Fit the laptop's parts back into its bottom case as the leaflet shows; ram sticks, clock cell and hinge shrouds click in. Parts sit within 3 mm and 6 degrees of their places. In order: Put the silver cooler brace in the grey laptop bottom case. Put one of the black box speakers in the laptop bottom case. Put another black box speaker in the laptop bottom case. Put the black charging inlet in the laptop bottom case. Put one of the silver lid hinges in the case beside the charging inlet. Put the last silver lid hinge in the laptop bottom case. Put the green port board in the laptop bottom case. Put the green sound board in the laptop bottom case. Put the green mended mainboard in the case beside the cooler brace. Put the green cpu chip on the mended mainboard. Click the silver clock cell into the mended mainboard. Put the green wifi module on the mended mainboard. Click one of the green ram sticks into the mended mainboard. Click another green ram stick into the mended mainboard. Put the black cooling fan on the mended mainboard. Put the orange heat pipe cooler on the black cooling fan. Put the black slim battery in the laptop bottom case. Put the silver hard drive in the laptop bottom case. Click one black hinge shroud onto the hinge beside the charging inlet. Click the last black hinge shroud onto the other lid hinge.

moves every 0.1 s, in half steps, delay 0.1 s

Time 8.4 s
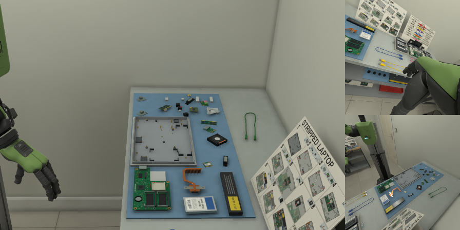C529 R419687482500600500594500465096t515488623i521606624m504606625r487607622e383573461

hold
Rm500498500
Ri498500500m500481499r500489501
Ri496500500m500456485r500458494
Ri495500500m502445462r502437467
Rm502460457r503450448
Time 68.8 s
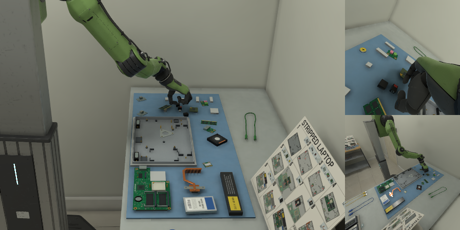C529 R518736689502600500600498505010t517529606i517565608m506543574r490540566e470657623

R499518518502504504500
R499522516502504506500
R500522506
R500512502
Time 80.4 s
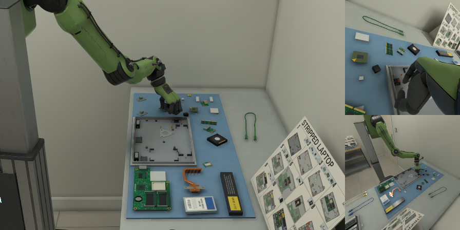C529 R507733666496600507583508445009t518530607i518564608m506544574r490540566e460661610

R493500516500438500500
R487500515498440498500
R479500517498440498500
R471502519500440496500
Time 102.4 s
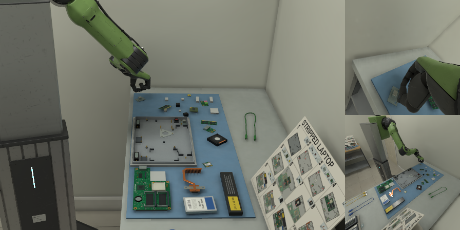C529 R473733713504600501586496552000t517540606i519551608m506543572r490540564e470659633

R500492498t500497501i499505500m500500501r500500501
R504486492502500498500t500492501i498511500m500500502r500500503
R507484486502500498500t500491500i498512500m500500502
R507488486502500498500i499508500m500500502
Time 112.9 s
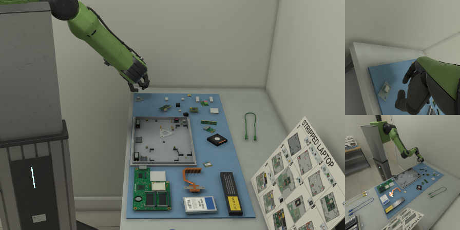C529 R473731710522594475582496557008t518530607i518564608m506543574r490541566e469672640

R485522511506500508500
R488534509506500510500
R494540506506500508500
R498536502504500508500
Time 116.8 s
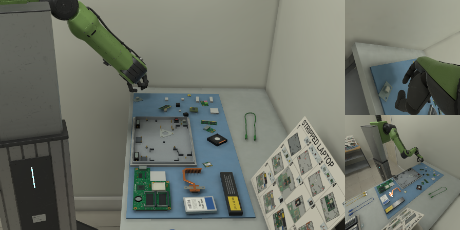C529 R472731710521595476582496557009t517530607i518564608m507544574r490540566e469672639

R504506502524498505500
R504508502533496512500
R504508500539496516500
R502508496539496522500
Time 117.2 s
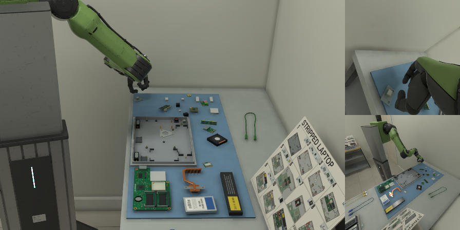C529 R472733711516599494581490557009t517530607i518564608m507544574r490540566e474668635

R500508492535496526500
R498512490529498529500
R499512488521500529500
R499510488513502523500
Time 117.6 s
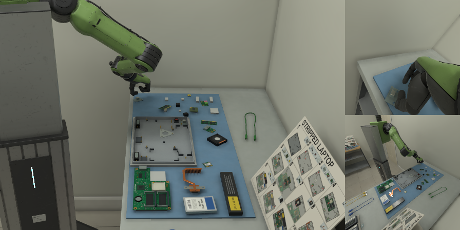C529 R472735710494598518582494557009t517530607i518564608m507544574r490540566e485653630

R498508490507502516500
R498504494504500510500
R498502498502500504500
hold
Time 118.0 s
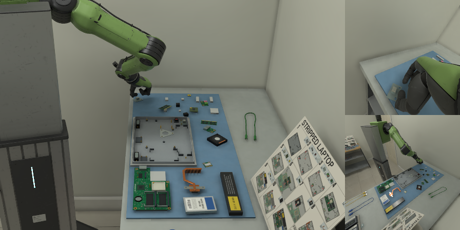C529 R471736709486597522583499556009t517530607i518564608m507544574r490540566e487649629

R500500500
hold
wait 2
R496504506
R491510514502500500500
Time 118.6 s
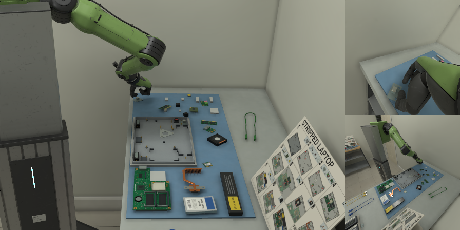C529 R471736709486597522583499556009t517530607i518564608m507544574r490540566e486650629

R489516515
R489518513500500502500
R494516508
R498514504498500500500
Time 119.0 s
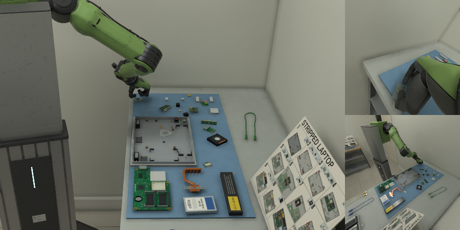C529 R469740712485596522583500556009t517530607i518564608m507544574r490540566e482658628

hold
hold
hold
hold
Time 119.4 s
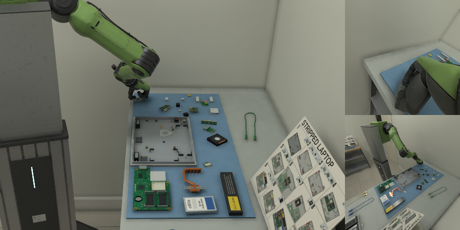C529 R469741712486597522583500556009t517530607i518564608m507544574r490540566e481659627

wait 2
R502498500
hold
R500500500
hold
Rt500505500i500495500
hold
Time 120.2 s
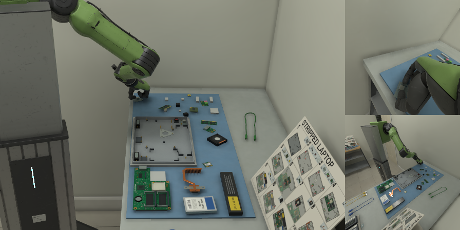C529 R469741712486597522583500556009t517530607i518564608m507544574r490540566e481659627

Ri500495500
Ri501495500
Ri500499500
Rt500499498i500498498m500500499r500500499
R500500500500500500500t501501497i501496497m500500497r500500497
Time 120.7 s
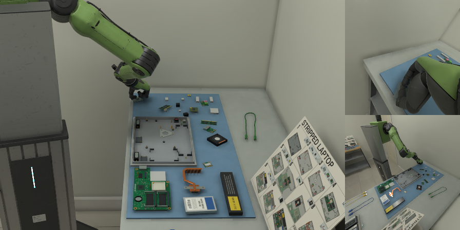C529 R469741712486597522583500556002t517534607i518558608m507544574r490540566e481659627

R500494500i501497498
R500488500502500500500t500502499i500497499m500500497r500500497
R500480500t500502500i500498500m500500497r500500497
R500480498502500500500t499503502i500497502m499500503r500500503
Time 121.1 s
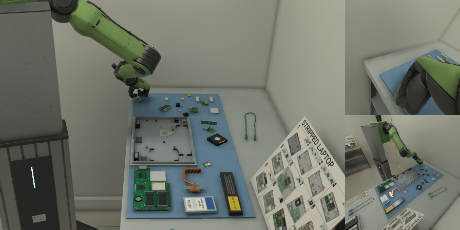C529 R469739712485596523583499556000t518535604i519555606m507544570r490540563e482657628

Rt500503502
Rt500503501i500497501
R500500500t500499500i500502500
R500492500t500492500i499511499
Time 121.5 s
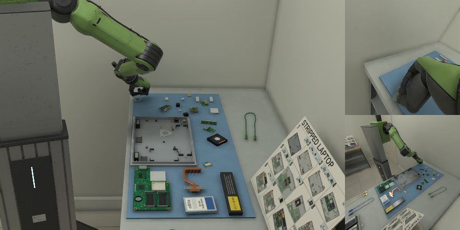C529 R469737712485596523583499556000t518539606i519552608m506543573r490540566e484654629

R500482500502500500500m500500501
R504476492i499508500
R509472484
R509478486t500499500
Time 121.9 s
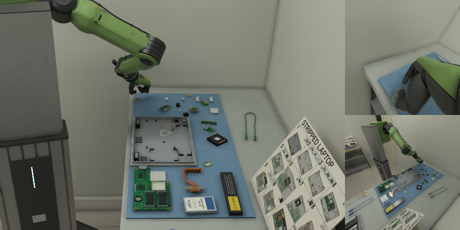C529 R470732710486596524583498556008t518531606i518564608m506543574r490540566e489646632

hold
hold
R498500498
hold
R498502500
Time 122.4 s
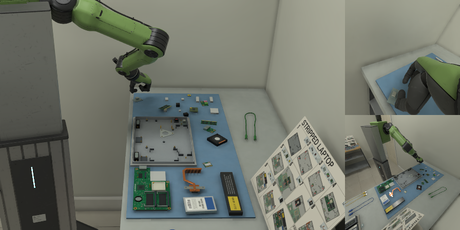C529 R471731710485596524583499556008t518530606i518564608m506543574r490540566e490643633

R492512508
R487524513500498500500
R489534511498498500500
R496538506496500500500
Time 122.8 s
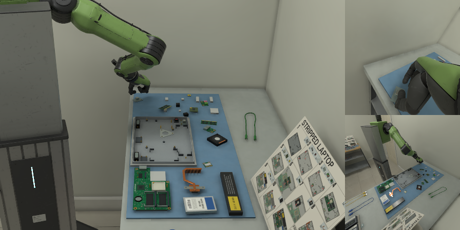C529 R469736711485596523583499556008t518530606i518564608m506543574r490540566e485652629

R498532502
R500522502498500500500
hold
hold
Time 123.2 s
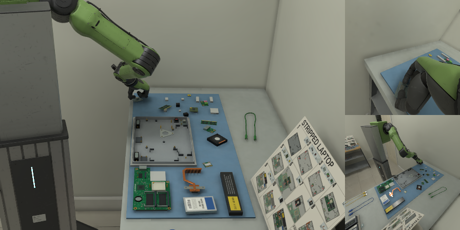C529 R469741711485597521583500556008t518530606i518564608m506543574r490540566e482658627

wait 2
Rt500505500i500495500
hold
Ri500495500
Ri501495500
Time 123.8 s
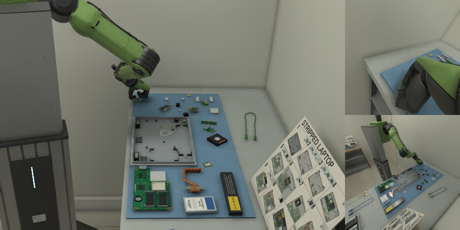C529 R469741712485597522583500556002t518534606i518560608m506543574r490540566e481659627

Rt500501500i501495500
Rt500497500i500499499
Rt500500499i500498498m500500499r500500499
Rt500502498i500497498m500500497r500500497
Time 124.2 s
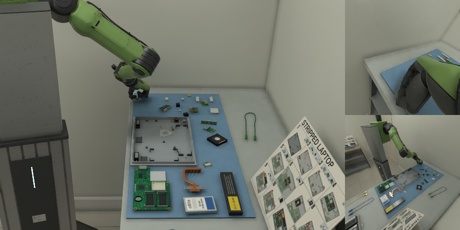C529 R469741712485597522583500556002t518534606i519557608m506543574r490540566e481658627

Rt500504498i500496498
R500494500t500500501i500500501m500500499r499500500
R500492500t500503501i500497501m500500503r500500503
hold
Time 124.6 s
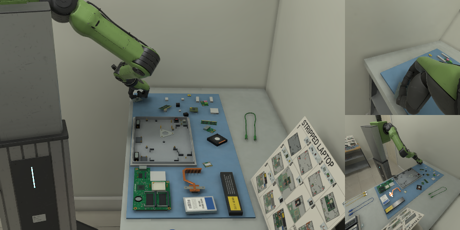C529 R469740712485596522583500556000t518536606i519555607m506543572r490540564e482658628

Rt500504500i501496500
R500498500t500497500i499506500
R500494500500500500500t500491502i499511500m500501500
R500486500502500500500
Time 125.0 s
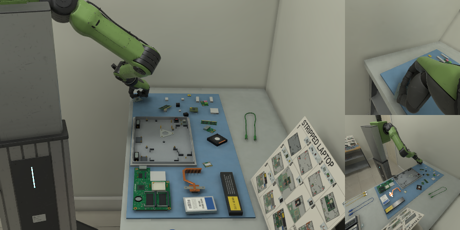C529 R469740712485596522583500556000t518537606i519556608m506543575r490540566e482657628

R500478498t500495500
R502468496504500500500
R506468490
R509470486
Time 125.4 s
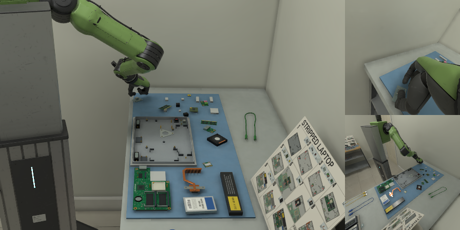C529 R469734711485596524583499556008t518530607i518564608m506544574r490540566e487648631

R505482488
hold
hold
hold
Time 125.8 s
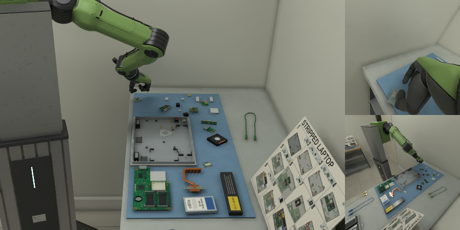C529 R470731709485596524583499556008t518530606i518564608m506544574r490540566e490643633

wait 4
R500496498
R500484498e502482500
R500470500e500468498
R500462500e498462498
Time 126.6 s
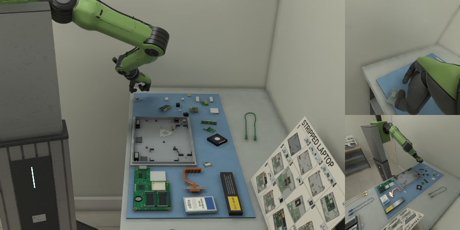C529 R470729709485596524583499556008t518530606i518564608m506544574r490540566e490639634

R500466500e498468496
R500480500e496480494
hold
hold
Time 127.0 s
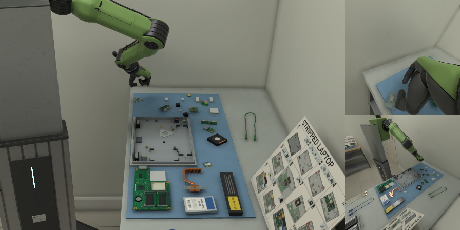C529 R470723709485596524583499556008t518530606i518564608m506544574r490540566e490635633

R500506500498498496500
R500514498494498492500
R500526496491498488500
R500534498485498485500
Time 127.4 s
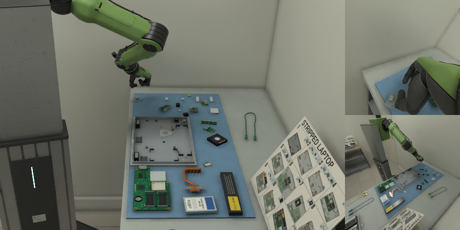C529 R471726709489597521582497557008t518530606i518564608m506544574r490540566e487642630

R500540500481500483500
R500540500479500485500
R498534502481500489500
R498522502486500493500
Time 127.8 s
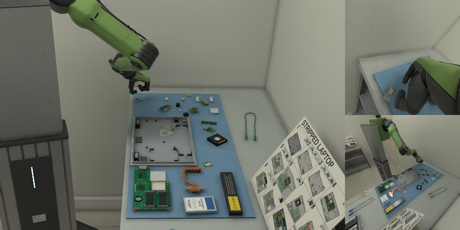C529 R471733708499600509581496558008t518530606i518564608m506544574r490540566e479654628

R498512500492502496500
R500506500496500498500
hold
R500500500500500500500
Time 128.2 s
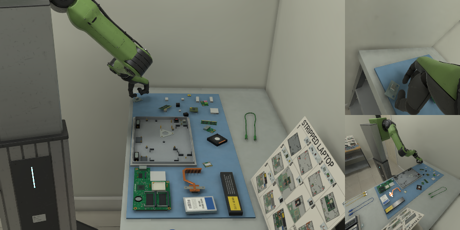C529 R471737708502600502581497558008t518530606i518564608m506544574r490540566e474660628

hold
hold
R496502508
R491508516498500502500
R489514517
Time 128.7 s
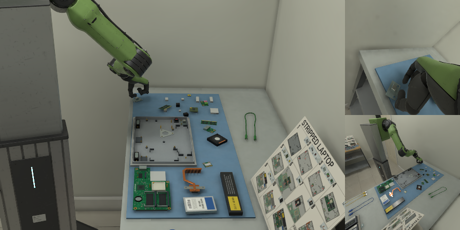C529 R470738709502600502581498558008t518530606i518564608m506544574r490540566e473661629

R491518514498500502500
R496518506498500502500
R498514502500500502500
hold
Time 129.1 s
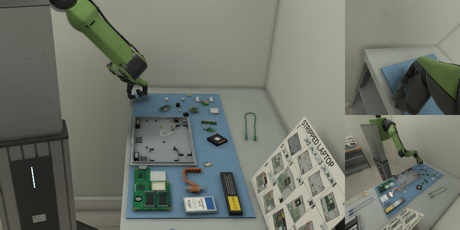C529 R469741711500600500581500558008t518530606i518564608m506544574r490540566e469665630

hold
R500500500
hold
Rt500504500i500496500
Rt500505500i500495500
Ri500495500
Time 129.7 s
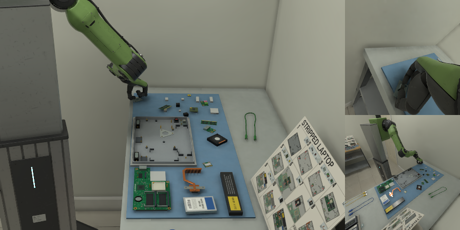C529 R469742711500600500581500558006t518532606i518562608m506544574r490540566e469665630

Ri501495500
Rt500498500i500499500
Rt500500499i500497498m500500499r500500499
Rt500502498i500497498m500500497r500500497
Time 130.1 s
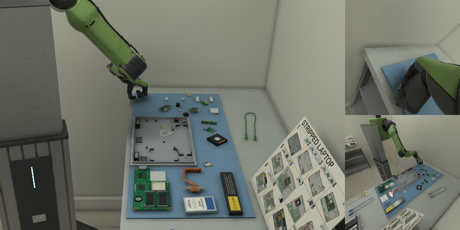C529 R469742711500600500581500558003t518533607i518558608m506544574r490540566e469665630

R498494500t500504498i501495498
R498488500500500498500m500500497r500500497
R500480500m500500497r500500497
R500474500500502496500m500500497r500500497
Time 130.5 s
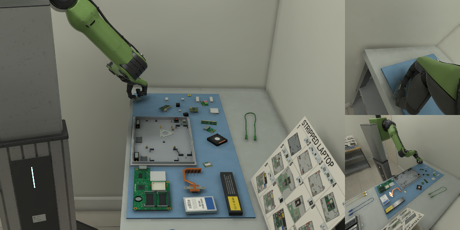C529 R469740711501600500581499558003t518533607i518558608m506544571r490541563e470664630

R500470500502502496500m500500497r500500497
R498470500502500496500
R498480500m500500497r500501498
hold
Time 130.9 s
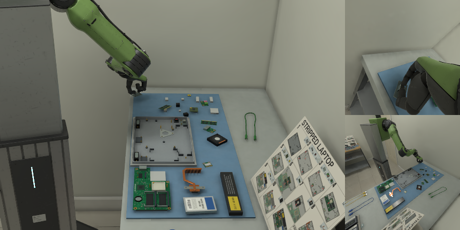C529 R469734711503600502582496558003t518533607i518558608m506544567r490541559e473661630

hold
Rm500501499r499501499
hold
B498500494
B494500484
